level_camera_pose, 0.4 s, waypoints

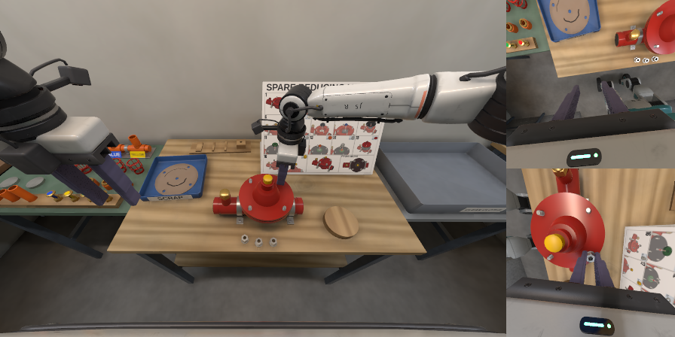R 93 435 349, 0 100 0, 20 0 98, 18. L -270 286 180, 0 100 0, 100 0 0, 55. Base. Head 0 48. Camera 563, 0 74 67, 100 0 0
R523609337500600500520500598018 L433571295500600500600500500055 B500500500 E500500

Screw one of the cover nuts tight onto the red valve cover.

R523609337500600500519500598033
